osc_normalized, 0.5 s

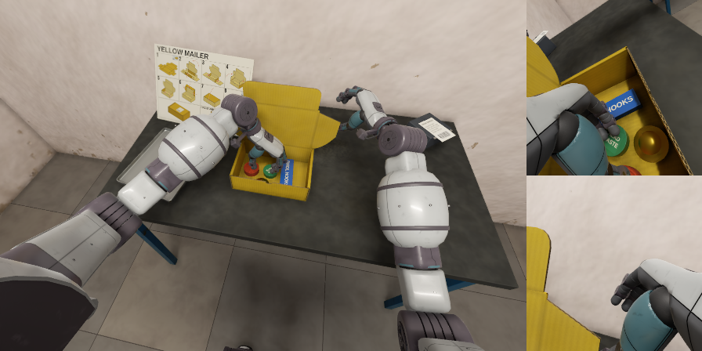R 804 -115 986, 47 51 -72, 83 1 55, 73, tips 21 11 153, 30 104 155, 6 105 154. L 649 116 826, -3 17 -98, -17 97 18, 49, tips 22 -22 153, 30 -90 154, 6 -94 154. Base. Head 11 54. Camera 123 14 1518, 57 12 -81, 20 -98 0

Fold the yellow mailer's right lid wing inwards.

[-0.077, 0.016, 0.008, -0.005, -0.044, -0.014, -0.22, 0.000, 0.000, 0.000, 0.000, 0.000, 0.000, 0.000, 0.000, 0.000, 0.000, 0.000, 0.000, 0.000, 0.000, 0.000, 0.05, 0.000, 0.000, 0.000, 0.000, -0.034, 0.004, 0.000, 0.000, 0.000, 0.000, 0.000, 0.000, 0.000, 0.000]
